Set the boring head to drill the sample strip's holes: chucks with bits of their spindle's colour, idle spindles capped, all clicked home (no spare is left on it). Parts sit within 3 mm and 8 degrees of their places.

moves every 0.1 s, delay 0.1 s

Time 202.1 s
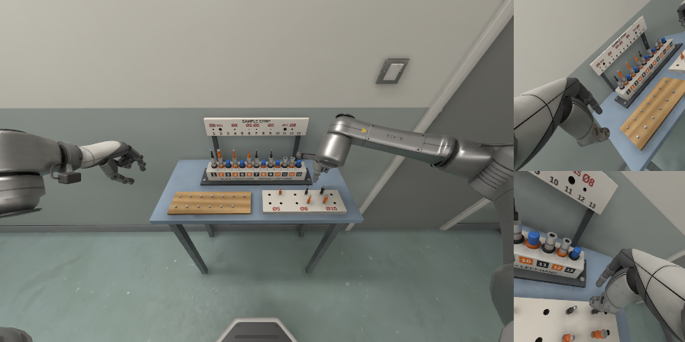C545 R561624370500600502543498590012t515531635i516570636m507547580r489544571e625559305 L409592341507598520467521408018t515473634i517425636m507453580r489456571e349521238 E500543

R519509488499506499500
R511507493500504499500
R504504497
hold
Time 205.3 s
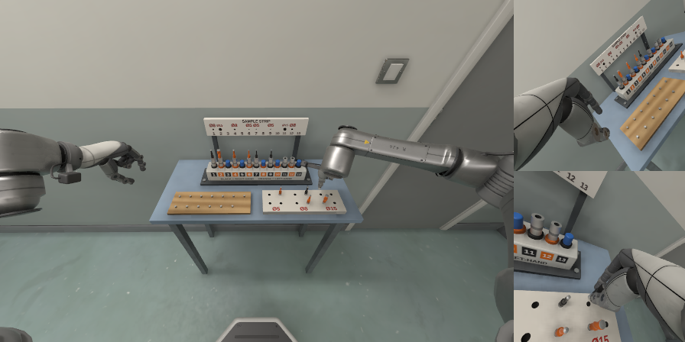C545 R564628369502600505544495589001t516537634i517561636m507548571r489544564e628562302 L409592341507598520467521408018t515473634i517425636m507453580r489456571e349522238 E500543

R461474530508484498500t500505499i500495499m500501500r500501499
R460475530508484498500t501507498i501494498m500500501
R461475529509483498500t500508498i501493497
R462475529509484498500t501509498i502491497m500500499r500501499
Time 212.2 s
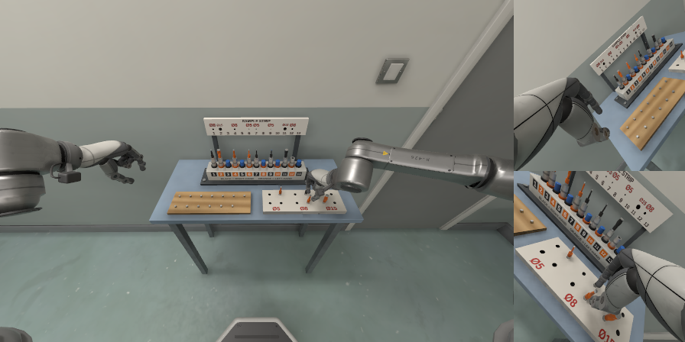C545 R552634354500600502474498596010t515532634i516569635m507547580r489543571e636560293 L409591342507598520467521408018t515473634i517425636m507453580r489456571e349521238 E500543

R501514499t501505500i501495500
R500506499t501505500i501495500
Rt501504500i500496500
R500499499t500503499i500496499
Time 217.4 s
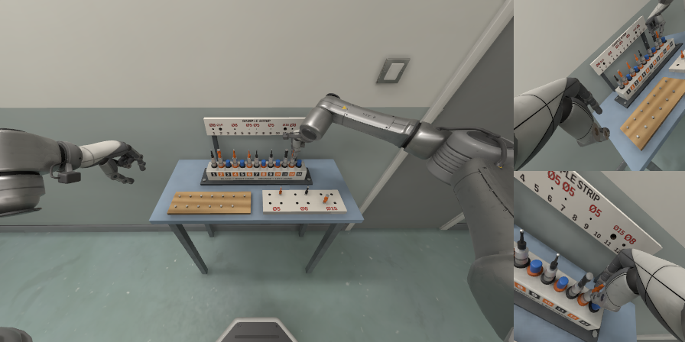C545 R540617397500600502500498600000t517539634i518561635m507549568r489547560e611559317 L410592341507598519467521408018t515473634i517425636m507453580r489456571e350521238 E500543

Rt500499500
R501502499
Rt500499500i500500499
Rt500499500i500501500
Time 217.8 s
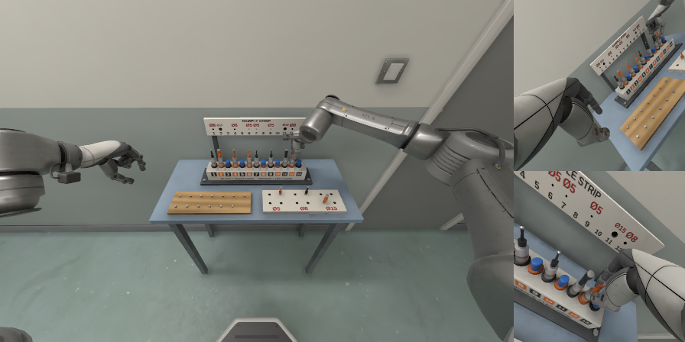C545 R540619397500600502500498600003t516537634i518563636m507549568r489547560e610559317 L409591341507598519467521408018t515473634i517425636m507453580r489456571e350521238 E500543

Rt499495500i499506500m500500501r500499501
Rt499495500m500499505r500498505
Rm500499504r500497507
Rt500499500m500499508r500498507
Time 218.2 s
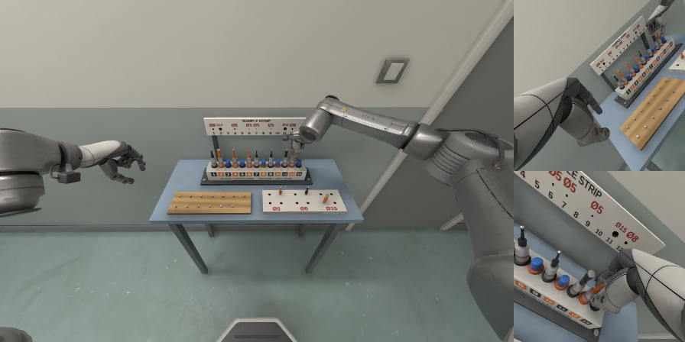C545 R540619397500600502500498600009t516533634i517568635m507548569r489546562e610559317 L410591341507598520467521408018t515473634i517425636m507453580r489456571e350521238 E500543

R502495499m500500505r500499506
R503488497m500501504
R509481490501498500500m500500502
R519476479502496500500m500500502r500500501
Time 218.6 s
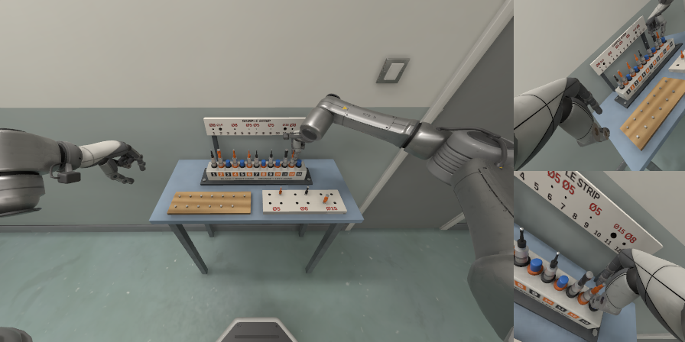C545 R541617396500600502500498600010t516532634i517569635m507547576r489543570e611558316 L410591341507598519467521408018t515473634i517425636m507453580r489456571e350521238 E500543

R528476469503495501500m500500502
R534480462503494501500m500500502
R536484460503493501500
R535485460503492501500m500500502
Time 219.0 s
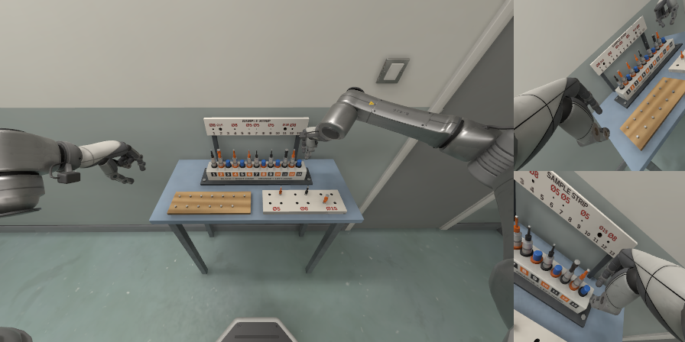C545 R551608385499600507493493600010t516532634i517569635m507547579r489543571e625552306 L410591341507598520467521408018t515473634i517425636m507453580r489456571e350521238 E500543

R535486460503492501500
R536486460503493501500
R536485460502493501500
R536485459502493501500
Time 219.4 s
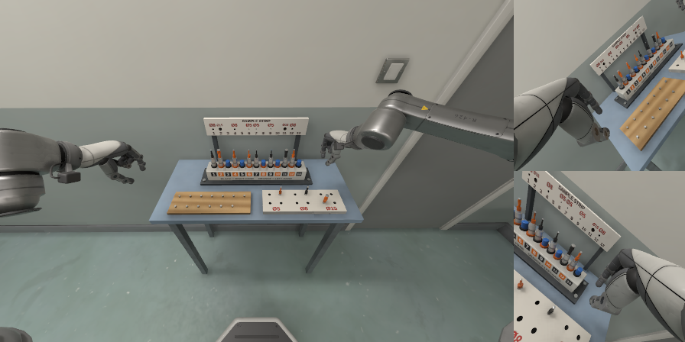C545 R565602369497599512483487598010t516532634i517569635m507547581r489543571e641545285 L409591341507598519467521408018t515473634i517425636m507453580r489456571e349521238 E500543

R536486460503493501500
R536486460503493501500
R533487463503493501500
R528488468502494501500
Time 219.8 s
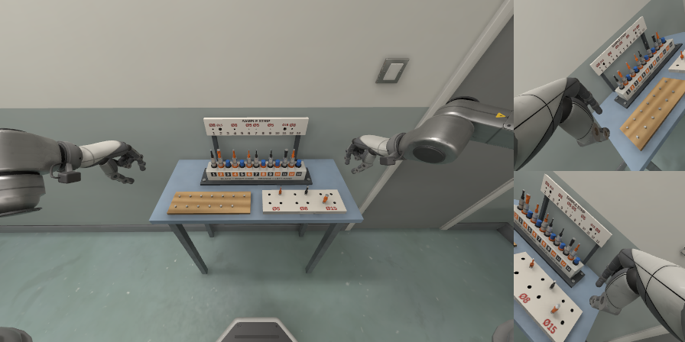C545 R580596353495598517473482595010t516532634i517569635m507547581r489543571e650534260 L409591342507598520467521408018t515473634i517425636m507453580r489456571e349521238 E500543

R522491475501496501500
R515494484501497501500
R508497492
R503499497
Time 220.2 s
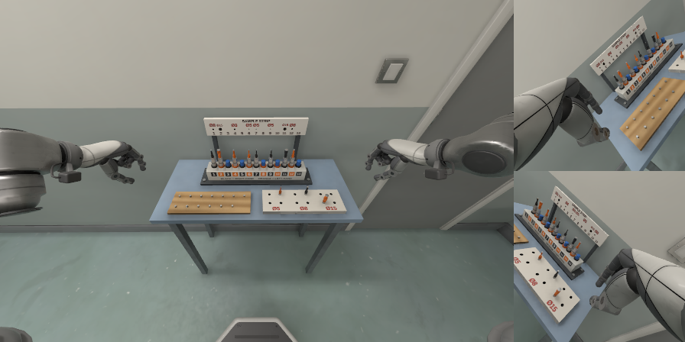C545 R589592343493598520467479592010t516532634i517569635m507547581r489543571e650524243 L409591342507598520467521408018t515473634i517425636m507453580r489456571e349522239 E500543

R501500498
hold
hold
hold
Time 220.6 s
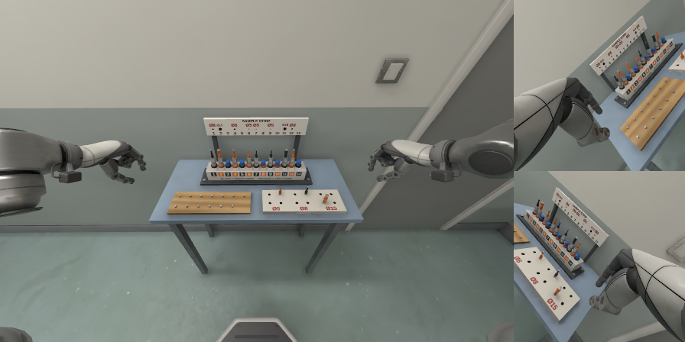C545 R590592342493598520466479592010t516532634i517569635m507547581r489543571e650524241 L409591342507598519467521408018t515473634i517425636m507453580r489456571e349522239 E500543

R500499499
R499499499
hold
hold
hold
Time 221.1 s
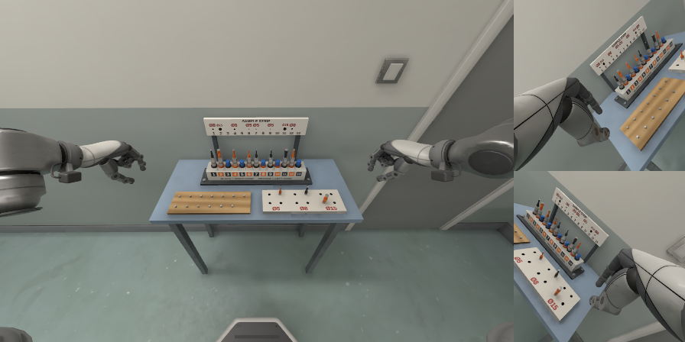C545 R589592342493598520467479592010t516532634i517569635m507547581r489543571e650524241 L409591342507598519467521408018t515473634i517425636m507453580r489456571e349522239 E500543

hold
hold
hold
hold
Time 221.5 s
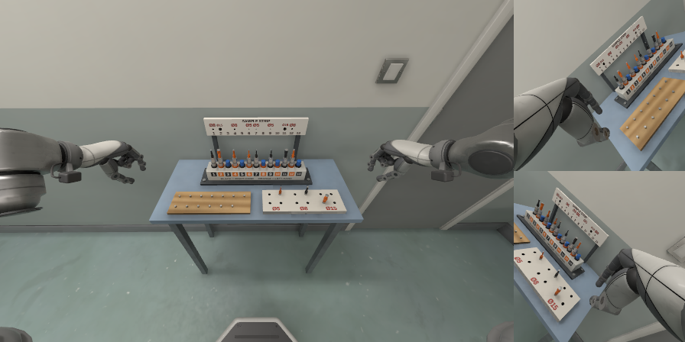C545 R589592342493598520467479592010t516532634i517569635m507547581r489543571e650524241 L409591342507598520467521408018t515473634i517425636m507453580r489456571e349522239 E500543

hold
hold
hold
hold
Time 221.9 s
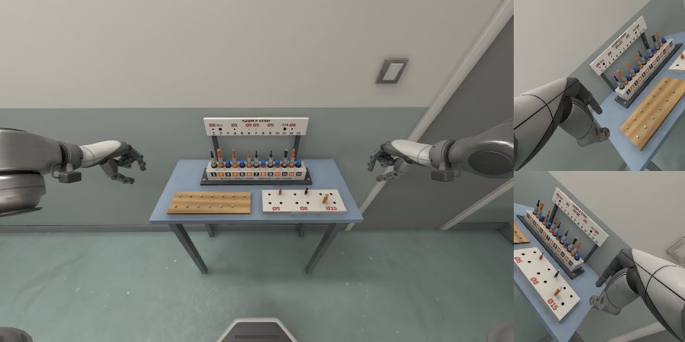C545 R589592342493598520467479592010t516532634i517569635m507547581r489543571e650524241 L409591342507598519467521408018t515473634i517425636m507453580r489456571e349522239 E500543

done
